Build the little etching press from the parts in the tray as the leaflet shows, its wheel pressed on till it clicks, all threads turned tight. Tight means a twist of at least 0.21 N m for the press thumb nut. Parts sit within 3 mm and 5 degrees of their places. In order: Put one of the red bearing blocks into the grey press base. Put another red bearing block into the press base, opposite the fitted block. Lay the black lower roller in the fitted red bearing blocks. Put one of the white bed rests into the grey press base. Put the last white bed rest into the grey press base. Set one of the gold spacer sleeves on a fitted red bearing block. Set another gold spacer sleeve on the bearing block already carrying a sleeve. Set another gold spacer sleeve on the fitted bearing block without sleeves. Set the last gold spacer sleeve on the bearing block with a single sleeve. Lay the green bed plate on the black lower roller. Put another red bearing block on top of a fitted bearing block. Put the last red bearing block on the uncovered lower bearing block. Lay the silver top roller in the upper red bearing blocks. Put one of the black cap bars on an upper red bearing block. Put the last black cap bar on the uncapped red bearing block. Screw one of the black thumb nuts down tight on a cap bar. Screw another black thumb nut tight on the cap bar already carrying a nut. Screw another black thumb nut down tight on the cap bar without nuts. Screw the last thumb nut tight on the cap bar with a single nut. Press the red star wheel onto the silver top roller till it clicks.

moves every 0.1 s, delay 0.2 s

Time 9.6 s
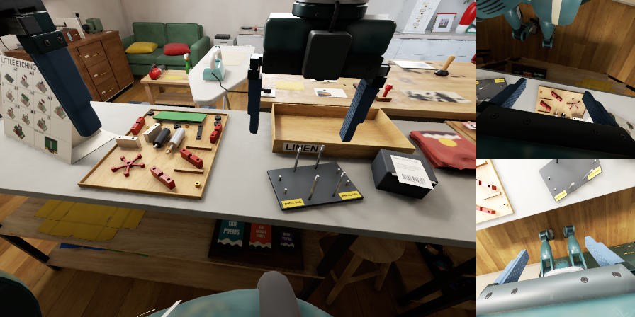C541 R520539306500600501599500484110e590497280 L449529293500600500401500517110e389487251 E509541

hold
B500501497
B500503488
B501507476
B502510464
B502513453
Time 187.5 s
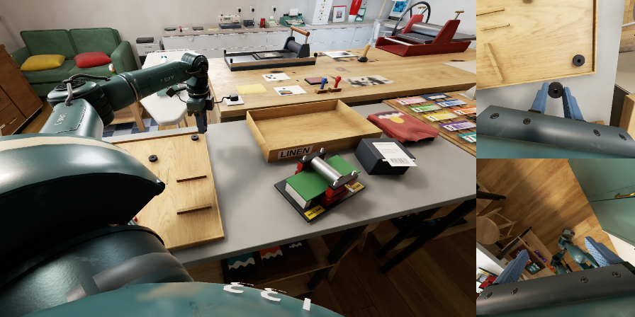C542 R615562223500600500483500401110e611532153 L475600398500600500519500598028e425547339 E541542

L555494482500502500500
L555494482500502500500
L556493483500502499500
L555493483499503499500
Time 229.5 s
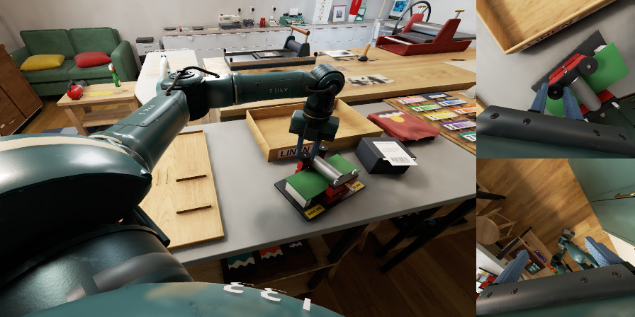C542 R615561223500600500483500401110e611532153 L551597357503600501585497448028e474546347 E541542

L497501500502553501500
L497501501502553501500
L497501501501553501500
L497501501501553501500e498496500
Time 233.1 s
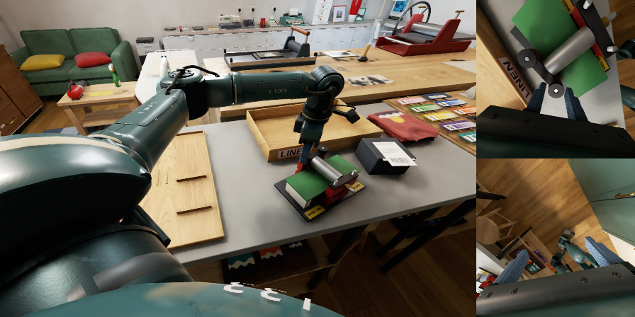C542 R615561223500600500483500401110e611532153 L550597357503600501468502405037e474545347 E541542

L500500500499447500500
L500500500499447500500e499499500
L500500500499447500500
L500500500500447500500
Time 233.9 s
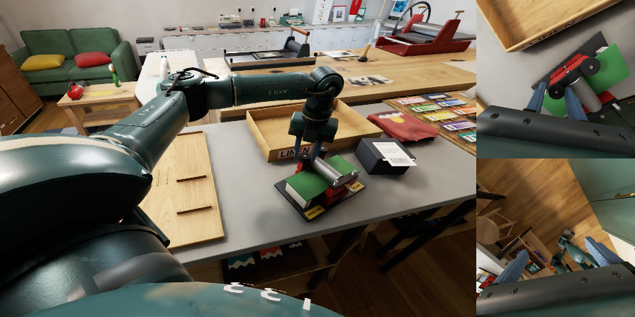C542 R615561223500600500483500401110e611532153 L550598357503600501595497468037e473546347 E541542

L500500500500491500500
L500500500501530500500
L499500499501549501500
L499500499501553501500
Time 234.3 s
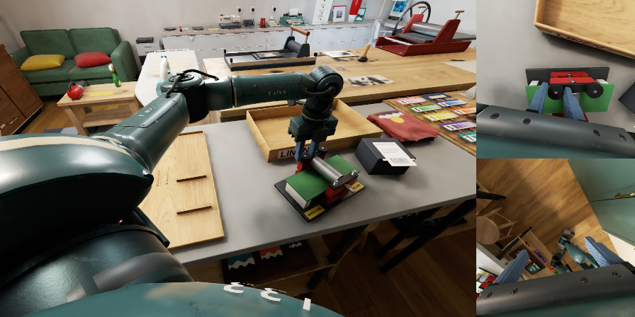C542 R615561223500600500483500401110e611532153 L550598357504600501598496519030e473547347 E541542

L499500499501554501493
L498500500501554500500
L498500500501554501504
L497500500501554501500
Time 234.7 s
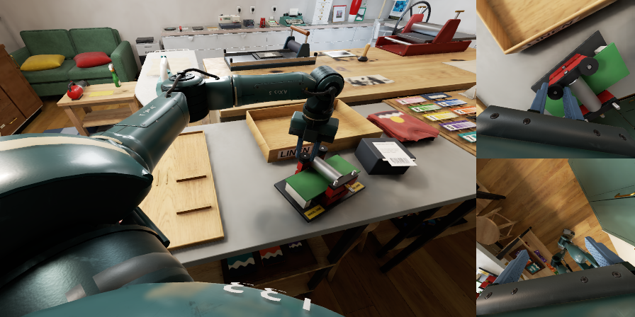C542 R615561223500600500483500401110e611532153 L551598357503600501585498448029e474546347 E541542

L497500500501554501500
L497500501501554501500
L497500501502554501500
L497500501502554500500
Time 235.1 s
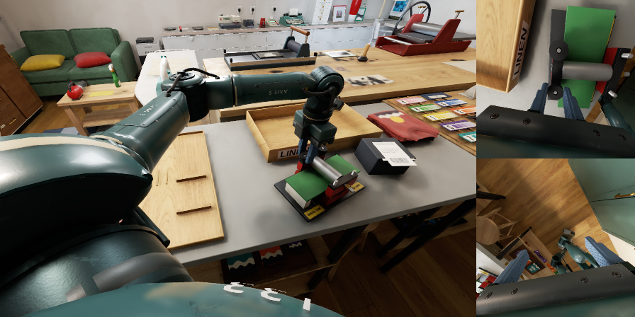C542 R615561223500600500483500401110e611532153 L551598356504600500523499403029e474546347 E541542

L497500502502553500500
L497500502502553500500
L497500503502553500500
L497500503502554500500e499494501
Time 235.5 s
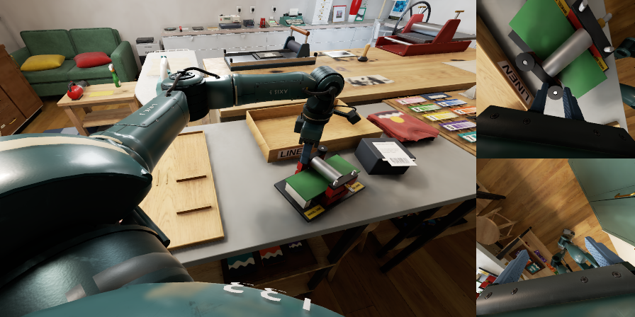C542 R615561223500600500483500401110e611532153 L551598356503600499448501415029e474546347 E541542

L498500503503554500500
L498500503503554499500
L498500503502553499500
L499500503502553499500
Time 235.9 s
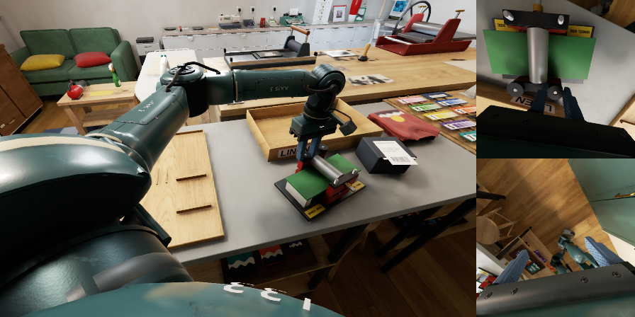C542 R615560223500600500483500401110e611532153 L551596356502600500403502477029e474543347 E541542

L499500503502554499500
L499500503502554500500
L500500503501553500500
L500500503501550500500
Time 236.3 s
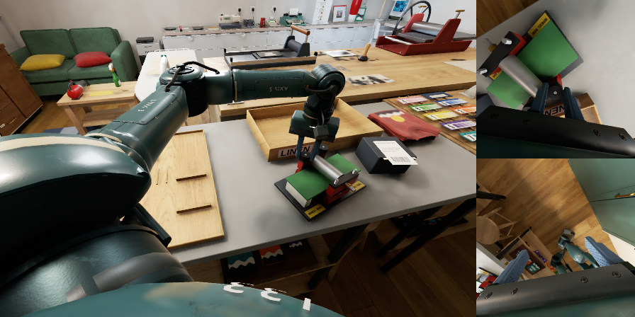C542 R615560223500600500483500401110e611532153 L550597356503600500415502553029e474543347 E541542

L500500503501532500500
hold
hold
L500500502501501499500
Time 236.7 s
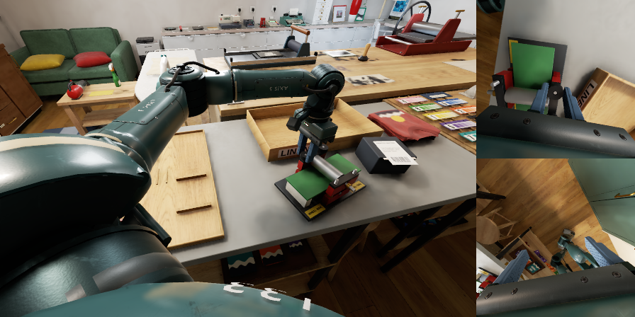C542 R615560223500600500483500401110e611532153 L550597356502600499465501594029e474543347 E541542

hold
hold
L501500502501478500510
L501500502500456500508
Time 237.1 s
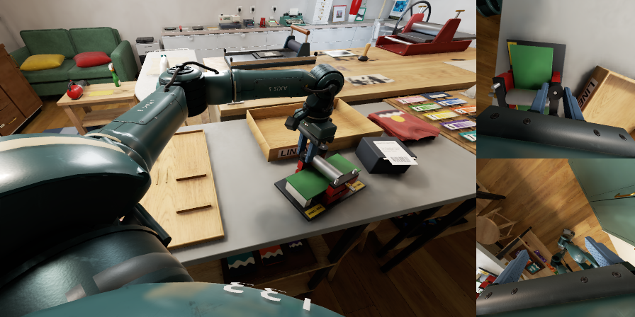C542 R615560223500600500483500401110e611532153 L550597356503600500467501594029e473543347 E541542

L500500501500448500500
L500500501499448500500
L500500500499447500500
L500500500499447500500
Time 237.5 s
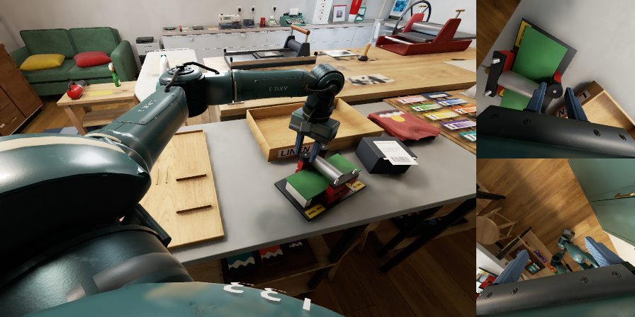C542 R615560223500600500483500401110e611532153 L550597357503600501425502566037e473543347 E541542

L500500500499447500500e499498500
L500500500499447500500
L500500500499447500500
L500501500499447500500
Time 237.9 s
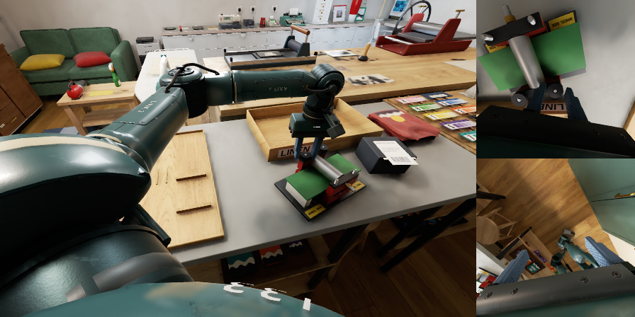C542 R615560223500600500483500401110e611532153 L550597357503600501400503494037e474544347 E541542

L500500500499447500500
L500500500499447500500
L500500500499448500500
L500500500499448500500
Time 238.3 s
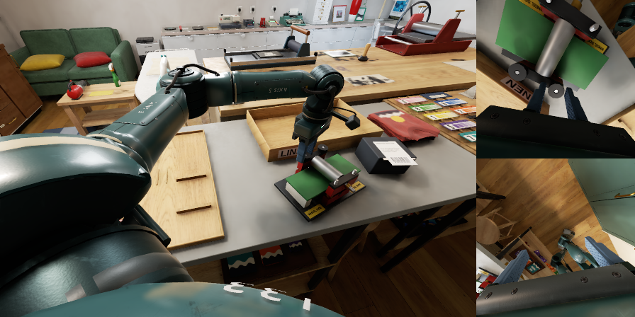C542 R615561223500600500483500401110e611532153 L550597357503600500434502425037e474544347 E541542

L500499500499447500500
L500500500499447500500
L500500500499447500500e499499500
L500500500499447500500
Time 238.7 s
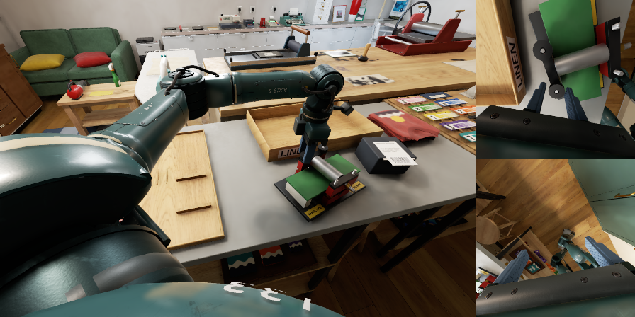C542 R615561223500600500483500401110e611532153 L550597357503600500506500400037e474545347 E541542

L500500500499447500500
L500501500499447501500
L500500500499447501500
L500500500500448500500
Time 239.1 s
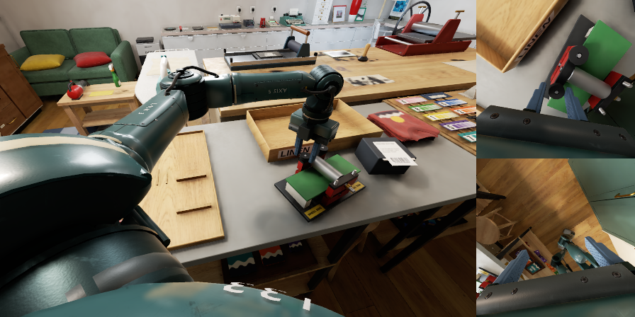C542 R615561223500600500483500401110e611532153 L550597357503600500575498434037e473545347 E541542

L500500500500447500500
L500500500499447500500
L500500500499447500500e499499500
L500500500499447500500
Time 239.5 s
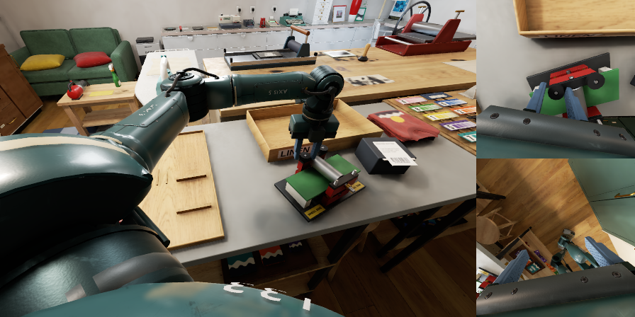C542 R615561223500600500483500401110e611532153 L550597357503600501600497506037e474546347 E541542

L500499500499447500500
L500500500499451500500
L500500500499469500500
L500500500
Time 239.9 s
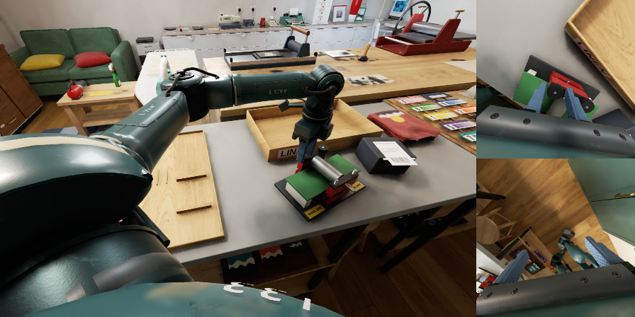C542 R615561223500600500483500401110e611532153 L550597357503600501566497575037e474546347 E541542

hold
L500500500500500500500
hold
L500500500500500500483
hold
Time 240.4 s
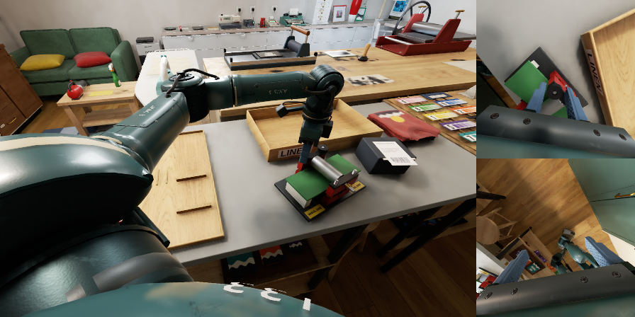C542 R615561223500600500483500401110e611532153 L550597357503600500543498590037e474547347 E541542

hold
hold
L500500501500503500500
L500500501501519500500
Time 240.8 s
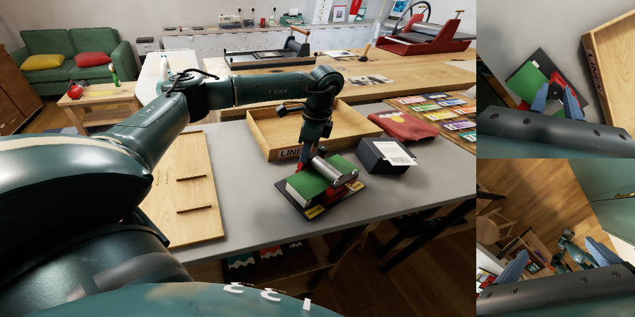C542 R615561223500600500483500401110e611532153 L550597357503600500543499590029e474547347 E541542

L500500501501537500500
L500500501501545500500
L500500500502546499500
L500500500502546499500
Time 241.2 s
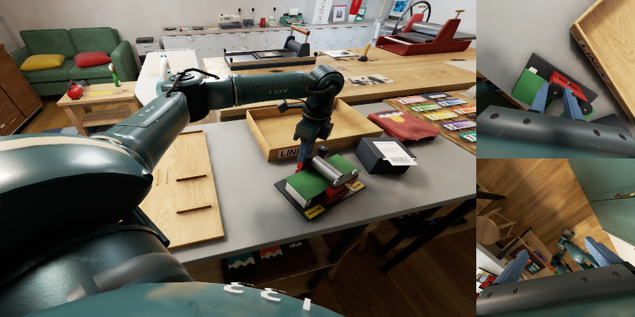C542 R615561223500600500483500401110e611532153 L550597357503600500572498569029e474546347 E541542

L500500500502546499500
L499500500501546499500
L499500500501547499500
L499500500501547499500
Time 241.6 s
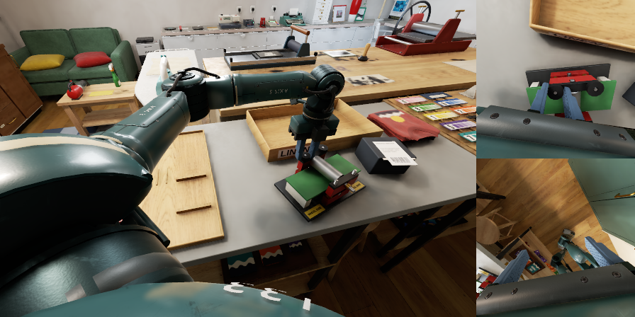C542 R615561223500600500483500401110e611532153 L550597357502600500600498508029e474546347 E541542

L499500500501547499500
L498500500501546499500
L498500500501546499500
L498500500501546500500e499494501
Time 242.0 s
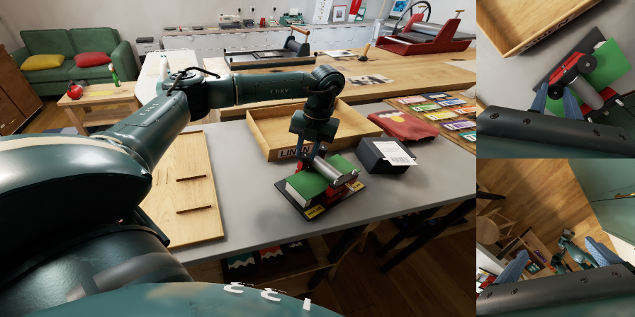C542 R615561223500600500483500401110e611532153 L551597357503600500582498443029e474546347 E541542

L497500500501546500500
L497500501501546500500
L497500501501547500500
L497500501502547501500
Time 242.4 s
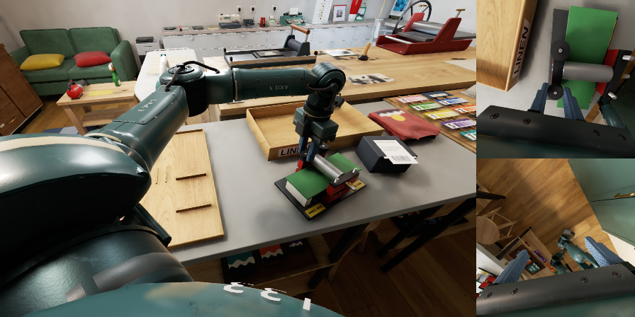C542 R615559223500600500483500401110e611532153 L551596357503600500527499404029e474543347 E541542

L497500501502546501500
L497500502502546500500
L497500502502546500500
L497500502502546500500
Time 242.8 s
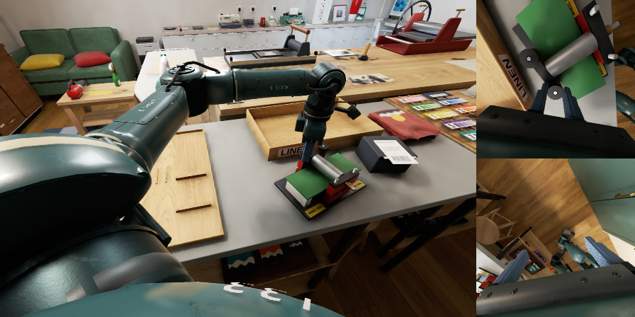C542 R615559223500600500483500401110e611532153 L551596356503600499459501409029e474543347 E541542

L497500503503546500500
L498500503503546499500
L498500503502546499500
L498500503502546499500
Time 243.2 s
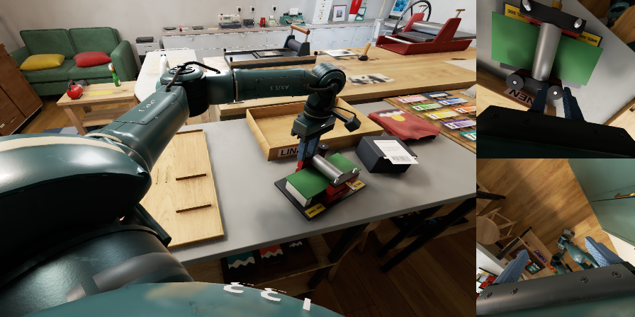C542 R615559223500600500483500401110e611532153 L551596356502600499411502455029e474543347 E541542

L498499503502544499500
L499499503502534499500
L500500500500490500500
hold
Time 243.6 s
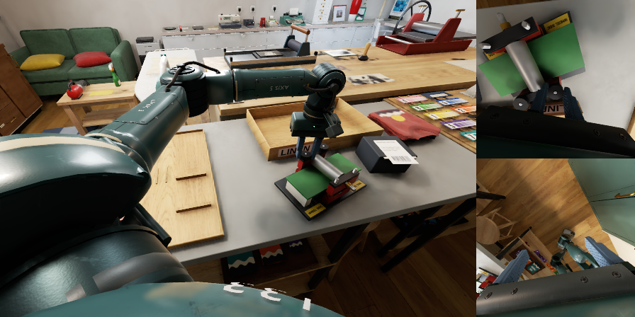C542 R615559223500600500483500401110e611532153 L550596356502600500402502518029e474543347 E541542

hold
hold
hold
L500500498499507500500
L500500498499513500500
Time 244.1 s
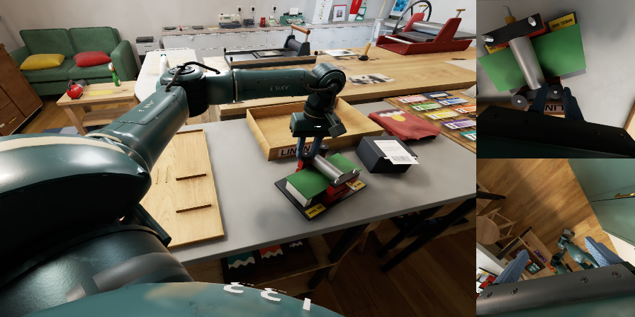C542 R615559223500600500483500401110e611532153 L551596356503600500400503503029e474543347 E541542

L500500498500511500500
L500500499500505500500
hold
hold
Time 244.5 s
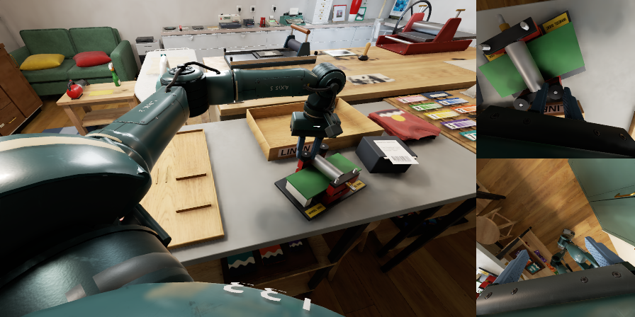C542 R615559223500600500483500401110e611532153 L551596356502600499401502515028e474543347 E541542

L500500499500501500510
L500500500500501500509
hold
hold
hold
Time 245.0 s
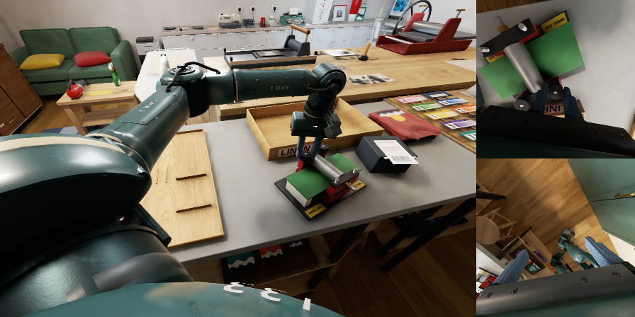C542 R615559223500600500483500401110e611532153 L551596356502600499401502517028e474543347 E541542

hold
hold
hold
L500500500500488500500
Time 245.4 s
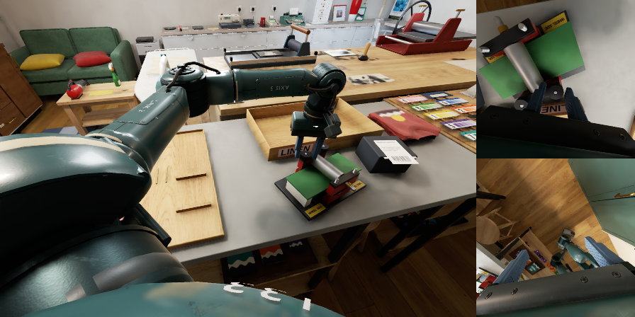C542 R615559223500600500483500401110e611532153 L551596356502600499401502517037e474543347 E541542

L500500500500467500500
L500500500499453501500
L500500500499448501500
L500500500500459501500
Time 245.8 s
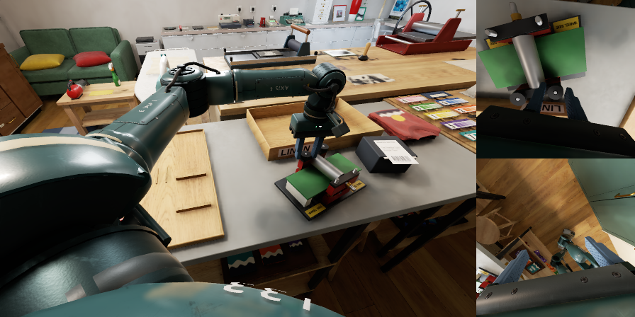C542 R615559223500600500483500401110e611532153 L551596356502600499401502485037e474543347 E541542

L500500500500480500500
hold
L500500500500499500500
hold
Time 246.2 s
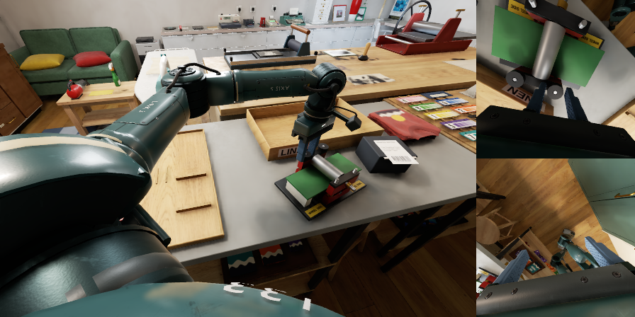C542 R615559223500600500483500401110e611532153 L551596356502600499418501442037e474544347 E541542

hold
L500500500500501500483
hold
L500500500500500500500
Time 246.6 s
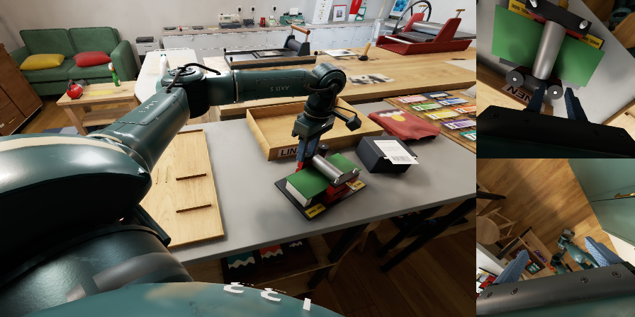C542 R615559223500600500483500401110e611532153 L551596356502600499419501442037e474544347 E541542

hold
L499500499500509500500
L499500499500526500500
L500500499500538499490
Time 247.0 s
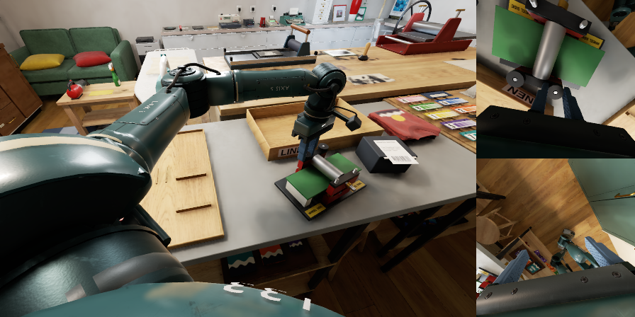C542 R615559223500600500483500401110e611532153 L551596356502600499418501443028e474544347 E541542

L500500499500542499500
L500500500500493500500
hold
hold
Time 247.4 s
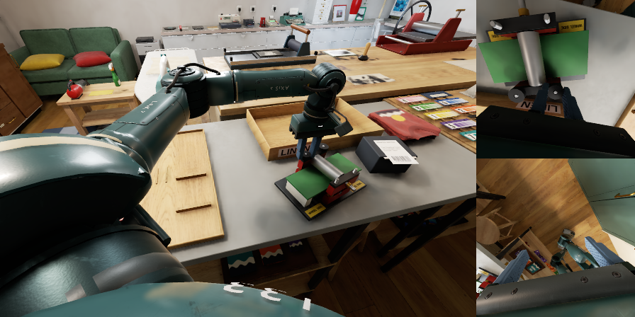C542 R615559223500600500483500401110e611532153 L551596356502600499401502485027e474544347 E541542

hold
hold
L500500500500507500500
L500500500500514500500
L500500500500512500500
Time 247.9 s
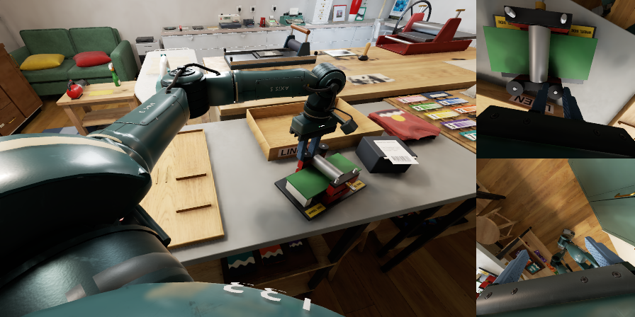C542 R615559223500600500483500401110e611532153 L551596356502600499406502465027e474544347 E541542

hold
hold
L500500500500502500512
hold
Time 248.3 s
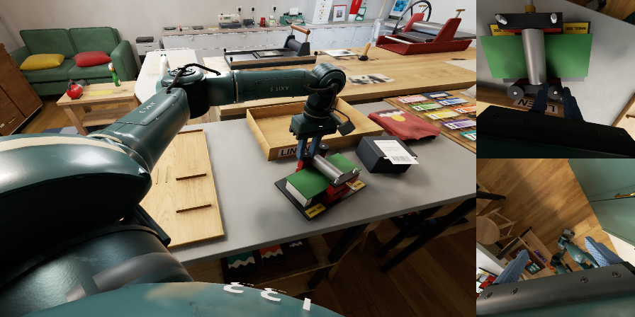C542 R615559223500600500483500401110e611532153 L551596356502600499403502476027e474544347 E541542

hold
hold
L500497500
L499485500
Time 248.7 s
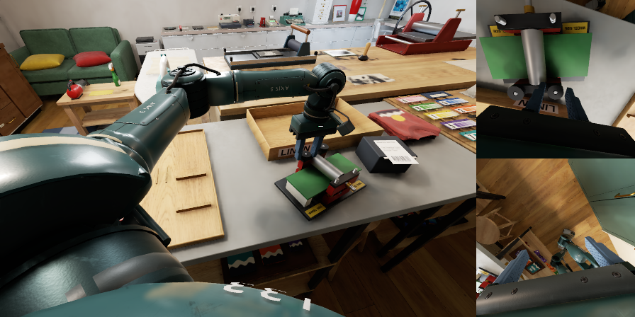C542 R615559223500600500483500401110e611532153 L551596356502600499403502478039e474544347 E541542

L496472501500500500504
L483469504500498500500
L466473507501497501500
L452486510501496502500
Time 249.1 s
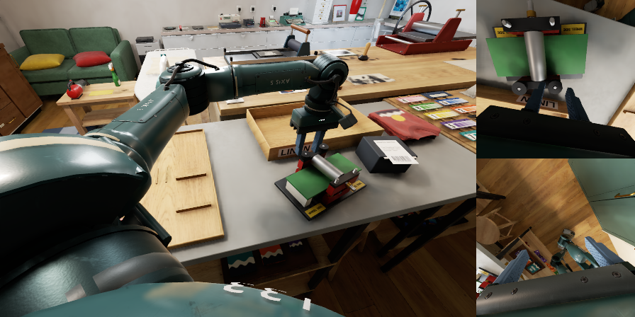C542 R615559223500600500483500401110e611532153 L550590356502600499402502478043e474541347 E541542

L446499511500496502500
L444507512500496501500
L444509512500495500500
L444511512500495500500
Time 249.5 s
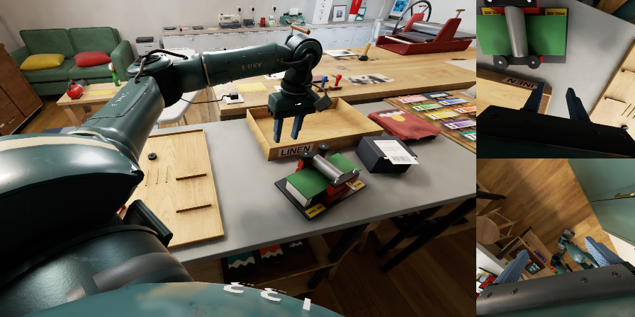C542 R615559223500600500483500401110e611532153 L532583361500600501404500473043e457539348 E541542

L444511512500496501500
L444511512500496501500
L444511512500495500500
L443511511500495500500
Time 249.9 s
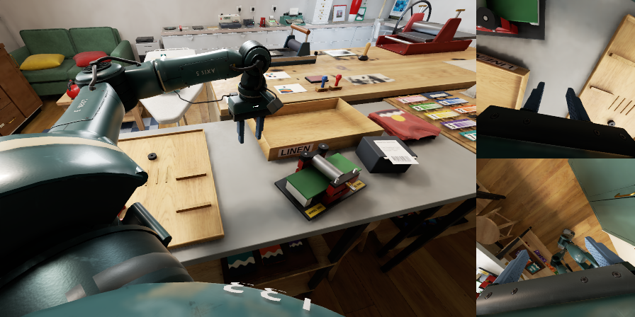C542 R615559223500600500483500401110e611532153 L507588366500600501406501466043e435541344 E541542

L444511511500496501500
L444511512500496501500
L444511512500495500500
L443511511500495500500
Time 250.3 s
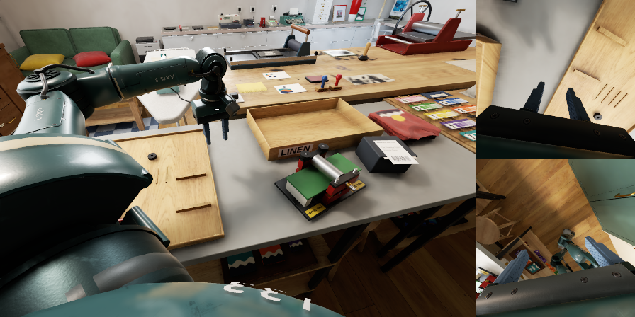C542 R615559223500600500483500401110e611532153 L483593371500600501408501460043e417542335 E541542

L444510511500495501500
L444510511500496501500
L445511511500496500500
L445511511500495500500e485498483
